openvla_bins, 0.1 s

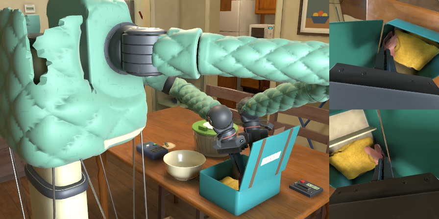R 349 201 1288, 10 99 -14, 56 -17 -81, 3. L 276 218 1235, 38 92 7, -56 17 81, 4. Base. Camera 720, -1 -96 -28

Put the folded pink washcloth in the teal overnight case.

127 131 129 128 128 128 8 127 131 129 128 128 128 9 128 128 128
